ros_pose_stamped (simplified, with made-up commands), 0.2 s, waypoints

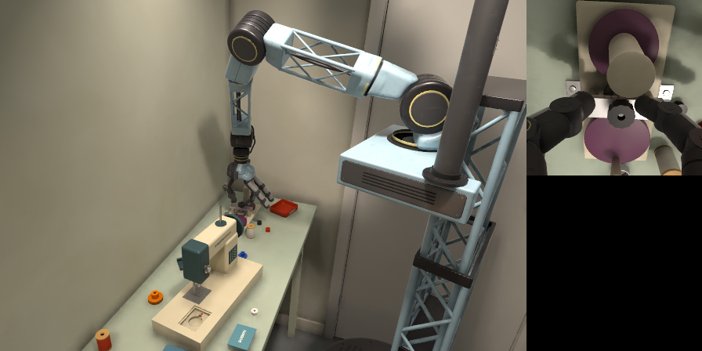R 713 -10 77, 0 0 -100, -94 -35 -1, 39, tips 0 -32 176, 30 124 157, 0 31 178, -30 124 157. Camera -188 999 817, 56 -72 -42, -78 -63 3
pose: {position: {x: 0.7127, y: -0.0103, z: 0.0775}, orientation: {x: -0.822, y: 0.570, z: 0.000, w: 0.003}}
gripper: {position: 0.0392}
thumb: {thumb_x: 0.0000, thumb_y: -0.0316, thumb_z: 0.1755}
index: {index_x: 0.0303, index_y: 0.1244, index_z: 0.1569}
middle: {middle_x: 0.0000, middle_y: 0.0310, middle_z: 0.1784}
ring: {ring_x: -0.0303, ring_y: 0.1244, ring_z: 0.1570}

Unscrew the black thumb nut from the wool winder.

pose: {position: {x: 0.6937, y: -0.0109, z: 0.0783}, orientation: {x: -0.822, y: 0.570, z: -0.001, w: 0.004}}
gripper: {position: 0.0376}
thumb: {thumb_x: 0.0000, thumb_y: -0.0321, thumb_z: 0.1755}
index: {index_x: 0.0303, index_y: 0.1245, index_z: 0.1568}
middle: {middle_x: 0.0000, middle_y: 0.0290, middle_z: 0.1774}
ring: {ring_x: -0.0303, ring_y: 0.1244, ring_z: 0.1569}
